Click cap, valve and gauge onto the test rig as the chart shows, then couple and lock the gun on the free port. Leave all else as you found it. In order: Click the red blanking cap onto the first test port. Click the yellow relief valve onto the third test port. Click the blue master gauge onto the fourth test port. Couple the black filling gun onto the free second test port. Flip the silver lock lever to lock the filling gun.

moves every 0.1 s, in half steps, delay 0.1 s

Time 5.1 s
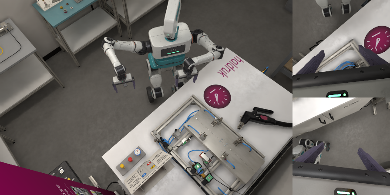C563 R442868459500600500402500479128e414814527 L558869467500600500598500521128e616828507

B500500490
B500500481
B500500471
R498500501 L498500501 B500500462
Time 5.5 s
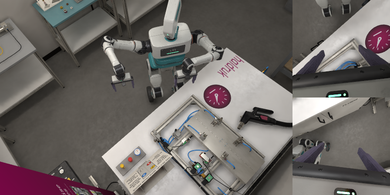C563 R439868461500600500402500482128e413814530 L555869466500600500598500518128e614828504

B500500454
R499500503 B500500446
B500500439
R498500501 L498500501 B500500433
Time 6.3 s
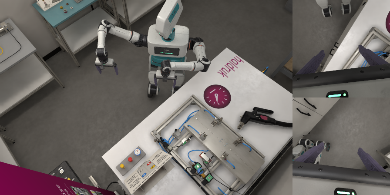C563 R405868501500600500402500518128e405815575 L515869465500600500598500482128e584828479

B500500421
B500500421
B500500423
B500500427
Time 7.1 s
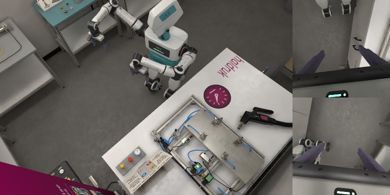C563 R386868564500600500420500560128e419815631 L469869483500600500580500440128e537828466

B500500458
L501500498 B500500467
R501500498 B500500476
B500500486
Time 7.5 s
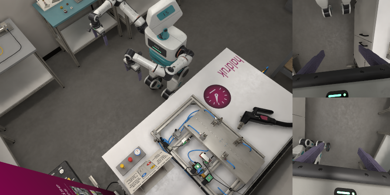C563 R386868582500600500428500569128e427815645 L458869492500600500572500431128e522828466

R501500496 L501500498 B501500494
B509500498
L501500498 B522500498
B536500496
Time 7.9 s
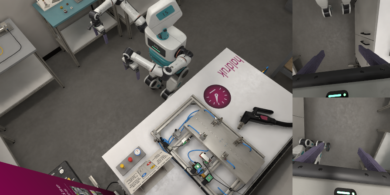C563 R386868587500600500430500572128e428814646 L454869494500600500570500428128e518828465

B547500493
B555499492
R498500500 B559499492
B559500492
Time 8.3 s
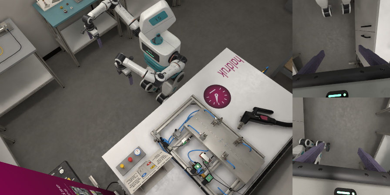C563 R372868575500600500432500573128e415814635 L439869481500600500568500427128e503828452

B554500493
B547500494
B536500495
B523500496
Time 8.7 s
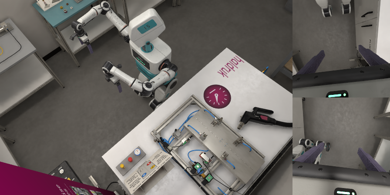C563 R354868562500600500433500574128e399814621 L419869466500600500567500426128e483828436

hold
hold
hold
hold
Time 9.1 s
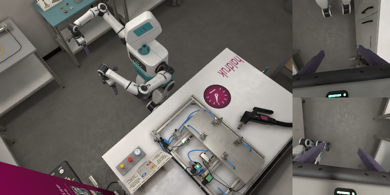C563 R350868559500600500434500575128e395814617 L414869463500600500566500425128e477828432

hold
hold
hold
E501500
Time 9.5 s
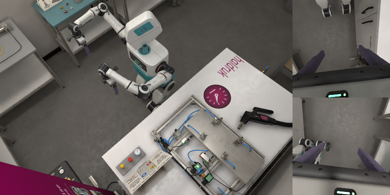C563 R350868559500600500434500575128e396814617 L415869463500600500566500425128e478828432

E513500
E535499
E564499
E594498
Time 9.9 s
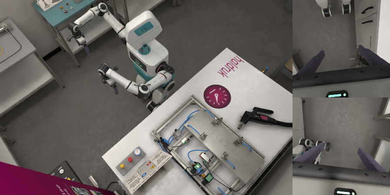C563 R350868559500600500434500575128e395814617 L414869463500600500566500425128e477828432

E620497
E641497
E655497
E662497
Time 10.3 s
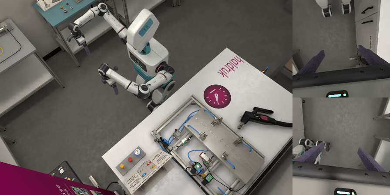C563 R350868559500600500434500575128e395814617 L414869463500600500566500425128e477828432

E662496
E655496
E640497
E618498
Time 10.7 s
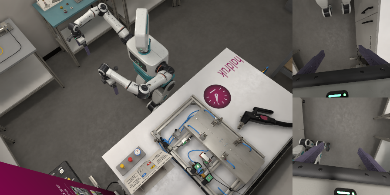C563 R350868559500600500434500575128e395814617 L414869463500600500566500425128e477828432

E591498
E559499
hold
hold
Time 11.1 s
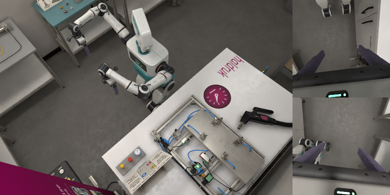C563 R350868559500600500434500575128e395814617 L414869463500600500566500425128e477828432

hold
hold
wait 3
L504484527523498502460e516490491
L511464556548498503460e532484482
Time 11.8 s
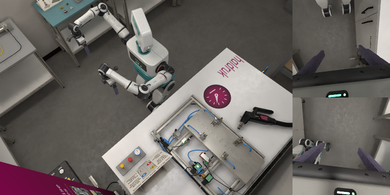C563 R350868559500600500434500575128e395814617 L414869463500600500566500425128e477828432

L518440571568498502460e532504474
L521424579580498499500e521534467
L526408572586502493460e512548468
L532396562588506489460e502558473
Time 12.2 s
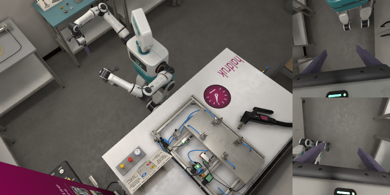C563 R350868559500600500434500575128e395814617 L418857478498589545567534434099e484829427

L538388545587512486474e500564478
L546384526586518484500e495566485
L552380505584524481500e486566492
L557380485583530478500e484570498
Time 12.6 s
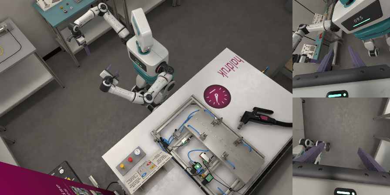C563 R350868559500600500434500575128e395814617 L426833488510544589568562461054e484841422

L563384464579538479500e473574509
L569392443574544479500e471572515
L573404423571550482500e477564515
L573418406567554487500
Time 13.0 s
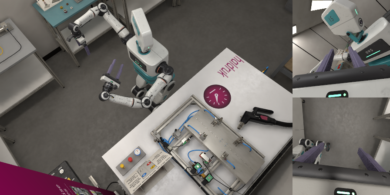C563 R350868559500600500434500575128e395814617 L439808481537486592571568482054e479856423

L571432392559556491500
L568448385553558495500
L563464376549558500500e481538521
L558480370544558504500e486536520
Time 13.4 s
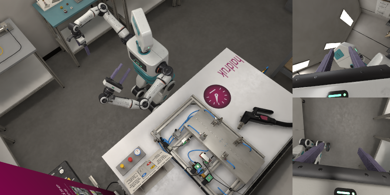C563 R350868559500600500434500575128e395814617 L453794462562451561570570485054e475867427

L553496368538558508500e478538528
L547508368535556514500e476540536
L539522369531552519500e472534540
L535536370528550522500e471530542
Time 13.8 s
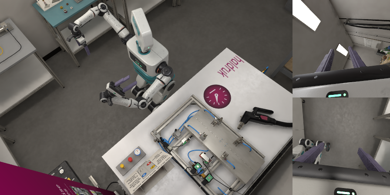C563 R350868559500600500434500575128e395814617 L467791430582443508557580480054e471875432

L528548371527548525500
L523558374525546529500
L517566378523544535500e477506532
L513574383522540538500e477502532
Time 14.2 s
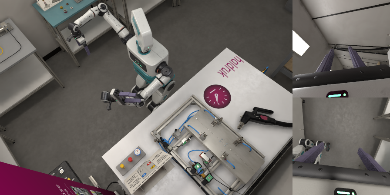C563 R350868559500600500434500575128e395814617 L474800402587461468534592480054e466879439

L504582390521536540500e484494520
L500588395520534544500
L495596402520530548500
L488602408521526551500
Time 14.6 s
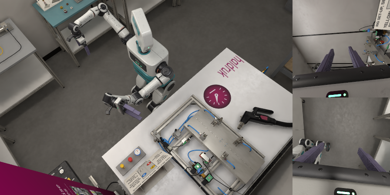C563 R350868559500600500434500575128e395814617 L476817378581494442500599490054e463878443

L480608417522524554500
L475612426523520556500
L470616433525514559500e500476494
L465618441526512559500e504478489
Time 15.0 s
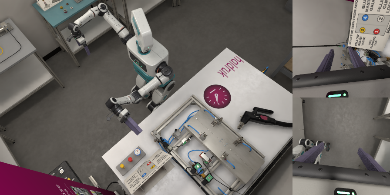C563 R350868559500600500434500575128e395814617 L472840359565534432461592508054e461873444

L462620449526510559500e503478486
L458620454526506559500e508482484
L454620459528504562500e512484479
L452618464528502562500e516490476
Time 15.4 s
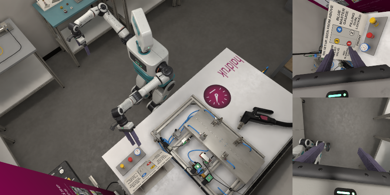C563 R350868559500600500434500575128e395814617 L464867347537570439427563527054e462869441

L450614468526502559500
L451604472526502555500
L459586478523500547500
L468566483517500539500
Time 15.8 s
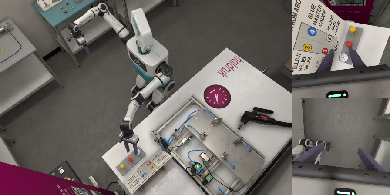C563 R350868559500600500434500575128e395814617 L454891340501589455409519536054e467867435

L482536491508500523500
L494512498
hold
hold
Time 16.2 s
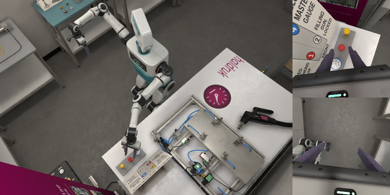C563 R350868559500600500434500575128e395814617 L449900338485591462407500536054e469867432

L497526490
L494554483
L491568479
L491566479
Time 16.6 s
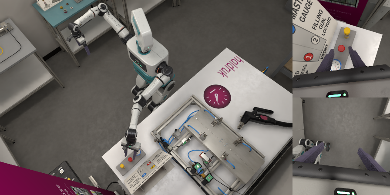C563 R350868559500600500434500575128e395814617 L449906336485591462407500537054e470869431

L494556483
L494542487
L497522492
L499506497
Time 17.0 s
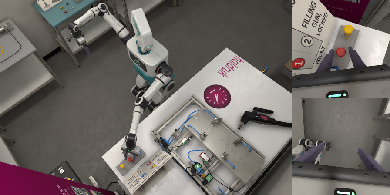C563 R350868559500600500434500575128e395814617 L447918332485591462407500537054e473873429

hold
hold
L500500500500500500460
L500500500500500500460
L500500500500500500460
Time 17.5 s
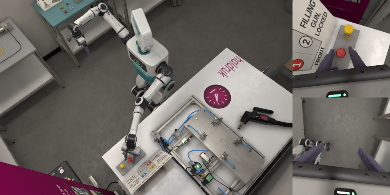C563 R350868559500600500434500575128e395814617 L447919332485591462407500537054e473873429

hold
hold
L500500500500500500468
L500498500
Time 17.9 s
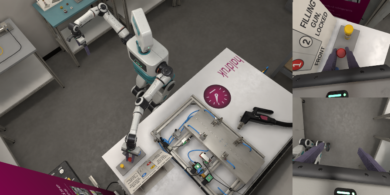C563 R350868559500600500434500575128e395814617 L447919332485591462407500536031e473873429

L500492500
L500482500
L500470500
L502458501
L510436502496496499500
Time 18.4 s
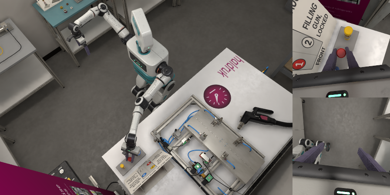C563 R350868559500600500434500575128e395814617 L447916332485591462407500537032e473871429

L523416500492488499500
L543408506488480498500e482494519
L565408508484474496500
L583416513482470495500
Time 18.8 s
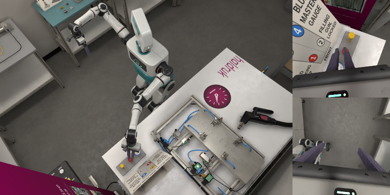C563 R350868559500600500434500575128e395814617 L452899332489589455404503528006e470867431

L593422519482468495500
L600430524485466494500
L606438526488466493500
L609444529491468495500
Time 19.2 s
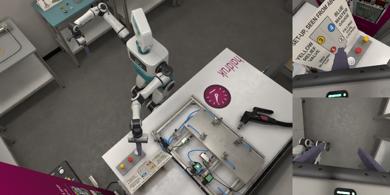C563 R350868559500600500434500575128e395814617 L469883336501583444401507508000e466869436

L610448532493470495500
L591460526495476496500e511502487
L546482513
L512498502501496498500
